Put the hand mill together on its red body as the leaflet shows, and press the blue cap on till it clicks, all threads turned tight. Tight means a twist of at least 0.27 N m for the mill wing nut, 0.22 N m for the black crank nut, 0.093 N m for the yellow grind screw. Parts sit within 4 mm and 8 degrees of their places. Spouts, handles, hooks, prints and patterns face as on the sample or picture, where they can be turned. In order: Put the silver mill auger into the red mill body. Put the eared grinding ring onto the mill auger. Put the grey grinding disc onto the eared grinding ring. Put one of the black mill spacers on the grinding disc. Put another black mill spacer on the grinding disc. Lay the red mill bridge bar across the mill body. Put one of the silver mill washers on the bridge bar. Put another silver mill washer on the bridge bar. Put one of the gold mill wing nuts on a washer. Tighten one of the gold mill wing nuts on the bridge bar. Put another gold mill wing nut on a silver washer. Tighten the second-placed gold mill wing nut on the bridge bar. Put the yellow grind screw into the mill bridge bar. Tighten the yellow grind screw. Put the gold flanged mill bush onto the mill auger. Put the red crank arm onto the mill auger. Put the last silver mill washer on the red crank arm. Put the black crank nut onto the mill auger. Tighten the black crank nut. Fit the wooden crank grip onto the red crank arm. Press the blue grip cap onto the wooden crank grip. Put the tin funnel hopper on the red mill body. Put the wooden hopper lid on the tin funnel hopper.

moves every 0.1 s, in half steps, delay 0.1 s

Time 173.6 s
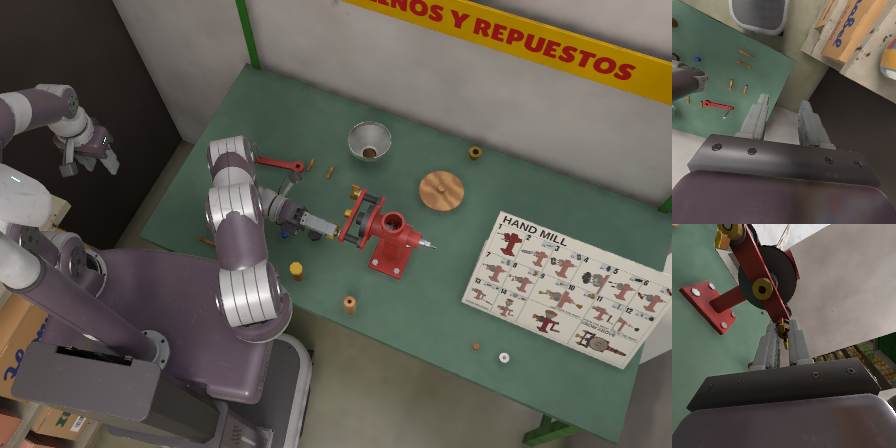C566 R489838393591499458490403479017e438772405 L365786410499600499402499517042e362683359

R499498498
R499500498
hold
hold
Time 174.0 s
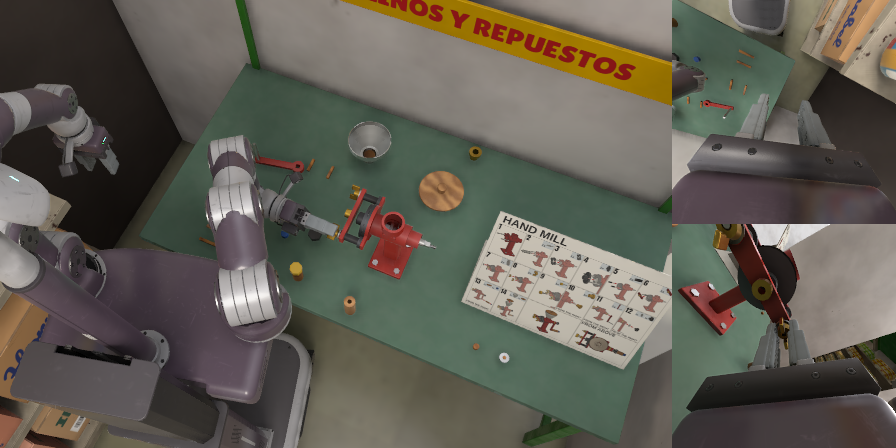C566 R489838393591499458489403479017e438771405 L365786410499600499402499517042e362683359

hold
hold
R501500497541500483500
R501500497582498466500
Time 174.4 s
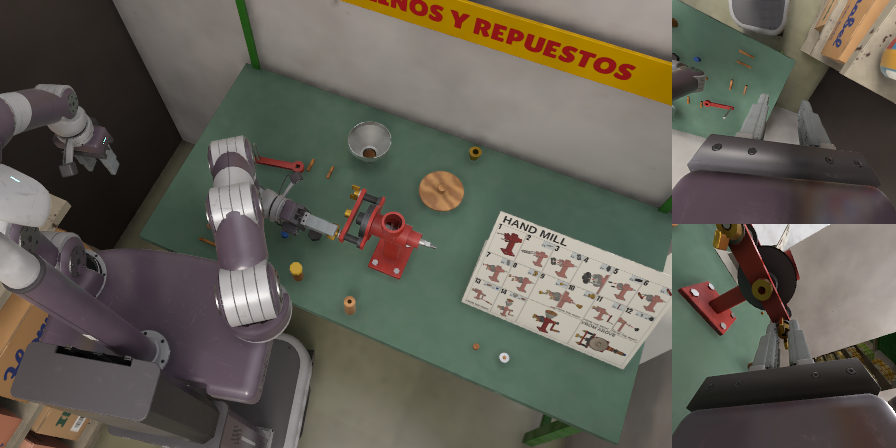C566 R489838393591499458489403479017e438772405 L365786410499600499402499517042e362683359

R501500497598500457500
R501500497592500461523
R501500497561500475500
hold
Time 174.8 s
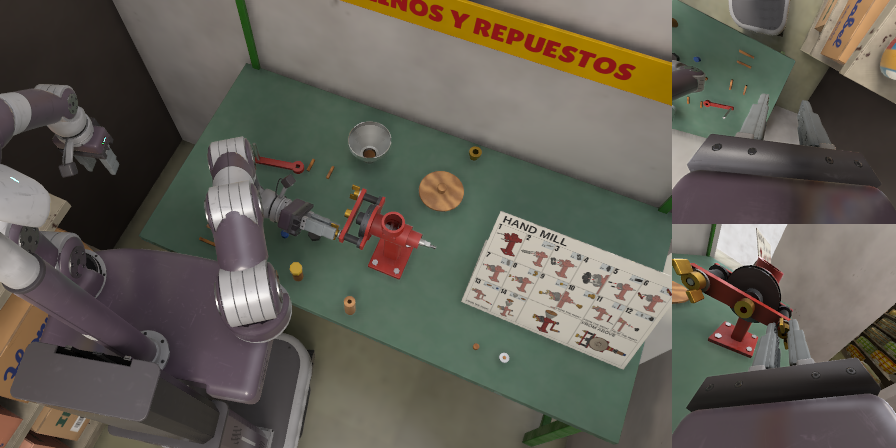C566 R489838393591500459467438428018e438771404 L365786410499600499402499517042e362683359

R500498500506500498500
R497496499
R490490503502500499500
R485482507501500497500
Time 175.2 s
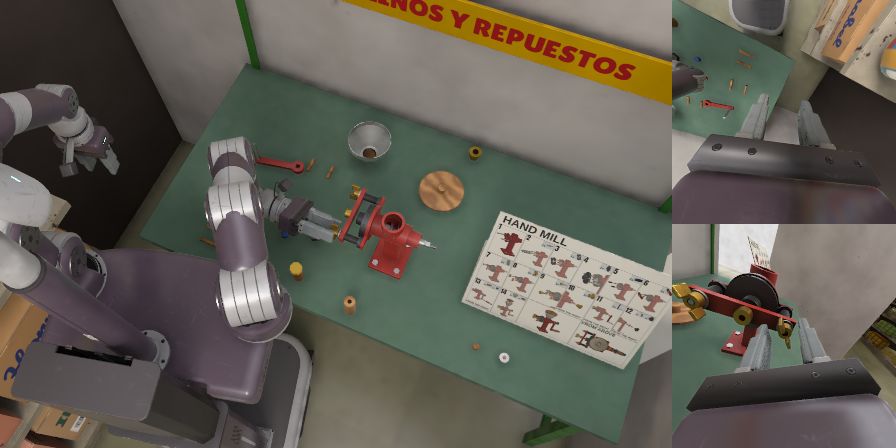C566 R489838393591500459465448422040e438771404 L365786410499600499402499517042e362683359

R489468505
R496462499
R501472497
R501488497
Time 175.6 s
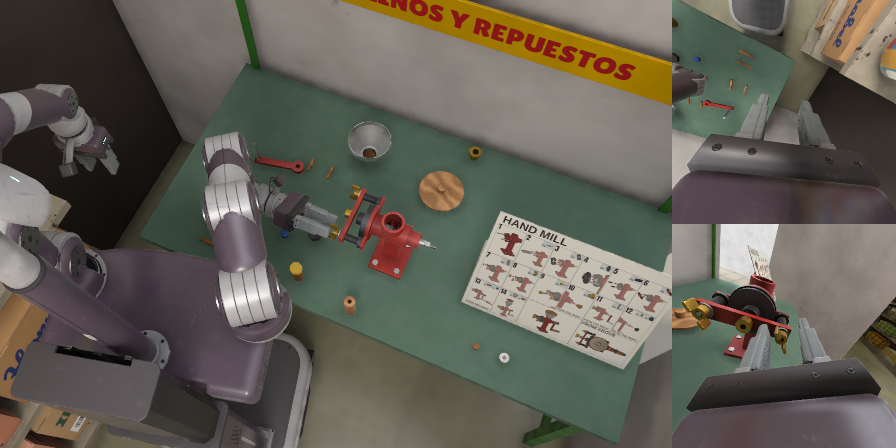C566 R487833394591500459464449422040e436766404 L365786410499600499402499517042e362683359

hold
hold
R495486485493500504500
R489476472485500507500
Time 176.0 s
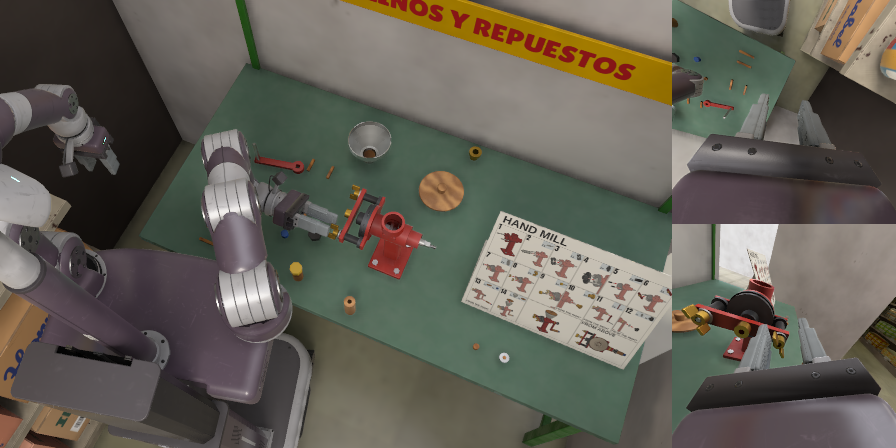C566 R487831394591499459464449422040e437765404 L365786410499600499402499517042e362683359

R485488465482500508500
R484508463480500508500
R487522466480500508500
R490530469480502508500
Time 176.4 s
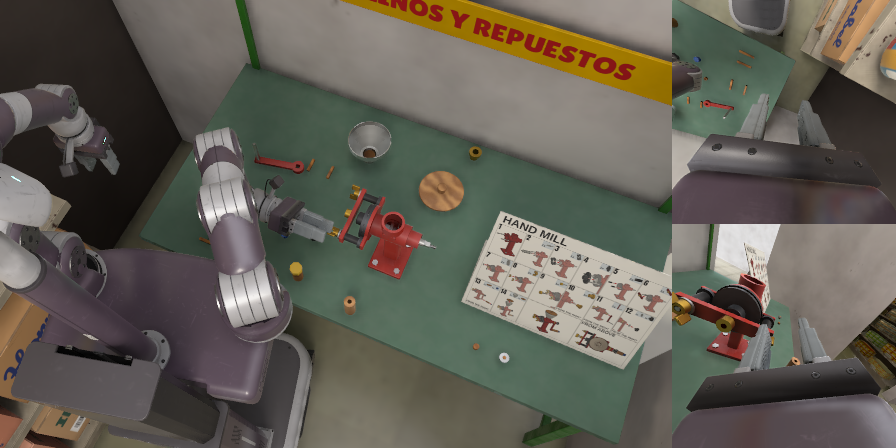C566 R484830388591500460468438428040e433762403 L365786410499600499402499517042e362683359

R495536485480502508500
R503536501480500510500
R512528519480500510500
R518516532480500510500
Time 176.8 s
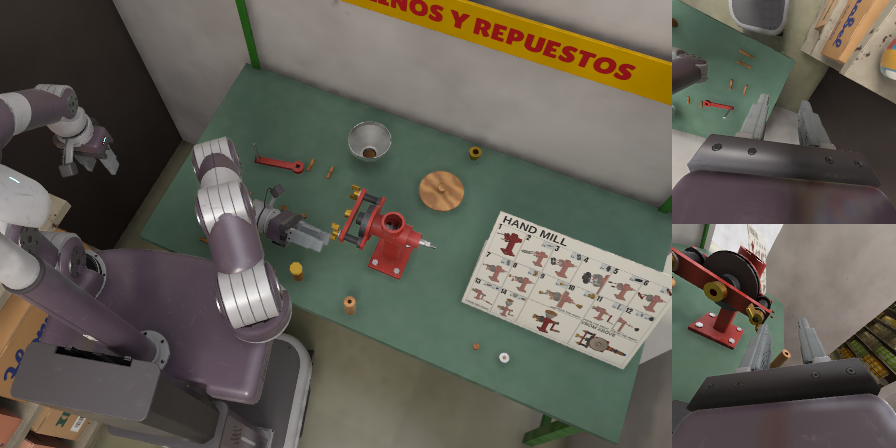C566 R483837385591499459472426439039e432769402 L365786410499600499402499517042e362683359

R521496540480500510500
R519478540480498510500
R518466538482498508500
R516462531482500508500
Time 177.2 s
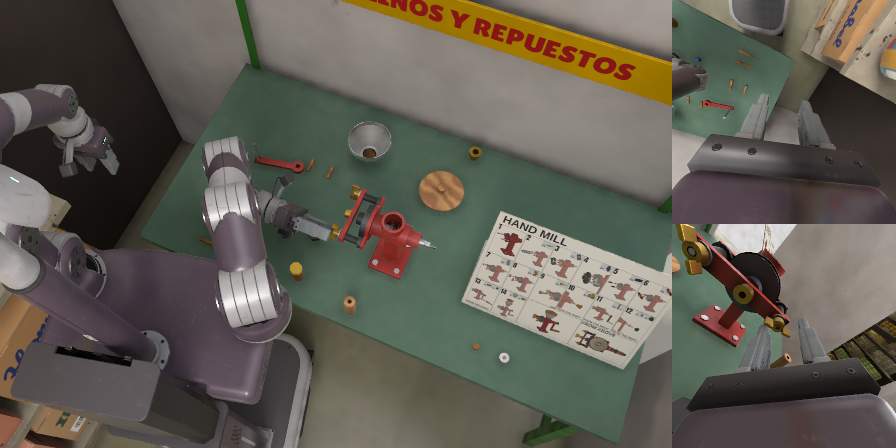C566 R487837392591500459478416451040e436770404 L365786410499600499402499517042e362683359

R508458512480500508500
R498458492480498508500
R488472474480498508500
R484490463482500508500
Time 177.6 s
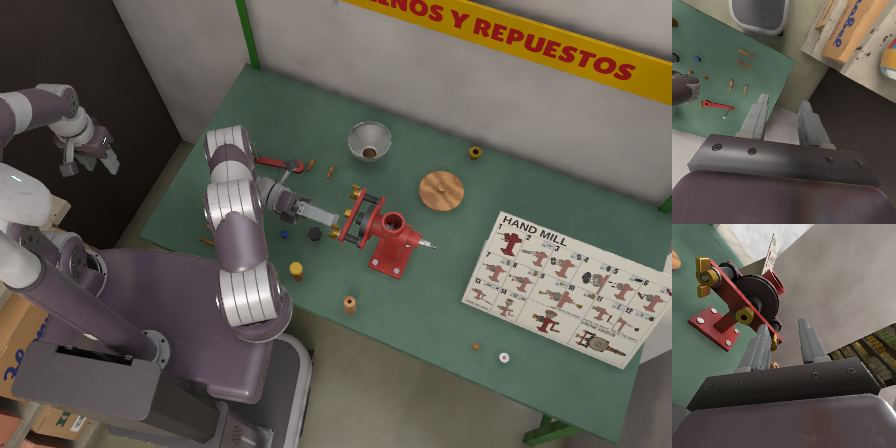C566 R488829396591500459484408464040e438762405 L365786410499600499402499517042e362683359

R483504459482500508500
R483512459480500508500
R490524468480502508500
R495534485480502508500
